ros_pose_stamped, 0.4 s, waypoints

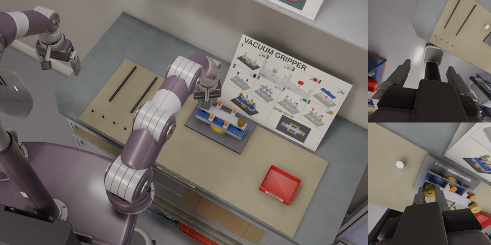R 534 -308 115, -1 0 -100, 36 -93 0, 27. L 396 143 370, 0 0 -100, 0 -100 0, 94. Base. Camera -349 -407 1627, 46 9 -88, 25 -97 3
right_pose: {position: {x: 0.5341, y: -0.3075, z: 0.1152}, orientation: {x: 0.984, y: 0.181, z: -0.003, w: 0.002}}
right_gripper: {position: 0.0272}
left_pose: {position: {x: 0.3963, y: 0.1427, z: 0.3699}, orientation: {x: 1.000, y: 0.000, z: 0.002, w: 0.002}}
left_gripper: {position: 0.0940}
base: {forward: 0.0000, left: 0.0000, turn_left: 0.000}

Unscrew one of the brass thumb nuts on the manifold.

right_pose: {position: {x: 0.5357, y: -0.3083, z: 0.1163}, orientation: {x: 0.801, y: 0.598, z: -0.002, w: -0.001}}
right_gripper: {position: 0.0212}
left_pose: {position: {x: 0.3963, y: 0.1424, z: 0.3699}, orientation: {x: 1.000, y: 0.000, z: 0.002, w: 0.002}}
